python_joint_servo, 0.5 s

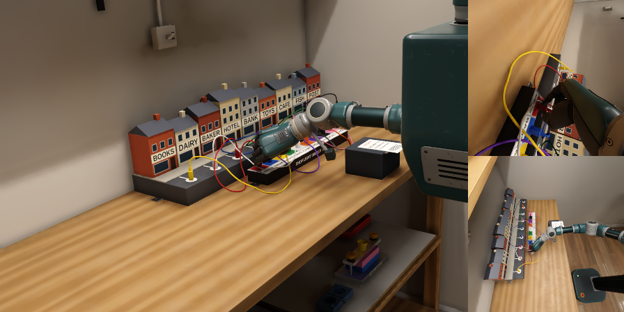R joints 36 47 -32 69 87 -36 -104, 705 -345 57, 74 -24 -63, 30 95 -1, 1, tips 15 37 123, 16 62 125, 7 44 69, -10 42 60, -22 40 55. Torso joints 694. Base. Camera -161 753 550, 63 -71 -32, -77 -64 -8
arm.servo_j([0.636, 0.822, -0.559, 1.212, 1.521, -0.634, -1.811])
arm.gripper.move(0.001)
arm.move_thumb(0.015, 0.037, 0.123)
arm.move_index(0.016, 0.062, 0.125)
arm.move_middle(0.007, 0.044, 0.069)
arm.move_ring(-0.010, 0.042, 0.060)
arm.move_little(-0.022, 0.040, 0.055)
torso.move(0.694)
base.move(0.000, 0.000, 0.000)

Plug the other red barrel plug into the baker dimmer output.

arm.servo_j([0.633, 0.830, -0.559, 1.223, 1.513, -0.634, -1.798])
arm.gripper.move(0.015)
arm.move_thumb(0.015, 0.025, 0.124)
arm.move_index(0.015, 0.068, 0.125)
arm.move_middle(0.007, 0.044, 0.074)
arm.move_ring(-0.010, 0.041, 0.065)
arm.move_little(-0.022, 0.040, 0.058)
base.move(0.000, 0.000, -0.001)
